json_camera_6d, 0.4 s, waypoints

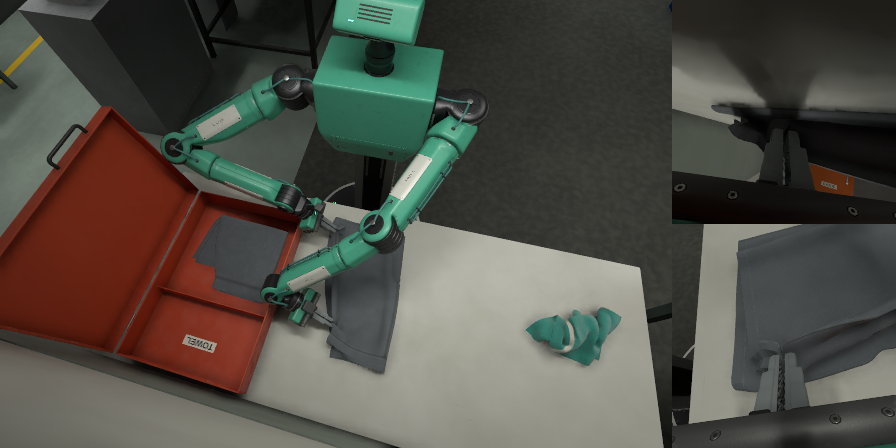R -14 16 1212, 67 47 58, -25 87 -42, 4. L -21 310 1087, 80 55 25, 44 -81 39, 4. Base. Camera 1944, -4 -45 -89
{"right": {"position": [-0.014, 0.016, 1.212], "rotation": [0.700, -0.135, -0.701, -0.254, 0.871, -0.421], "gripper": 0.004}, "left": {"position": [-0.021, 0.310, 1.087], "rotation": [-0.415, 0.198, 0.888, 0.442, -0.809, 0.387], "gripper": 0.004}, "base": [0.000, 0.000, 0.000]}

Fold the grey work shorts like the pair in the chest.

{"right": {"position": [-0.014, 0.014, 1.214], "rotation": [0.703, -0.132, -0.699, -0.247, 0.876, -0.414], "gripper": 0.055}, "left": {"position": [-0.020, 0.312, 1.087], "rotation": [-0.418, 0.194, 0.888, 0.446, -0.807, 0.386], "gripper": 0.054}, "base": [0.000, 0.000, 0.000]}
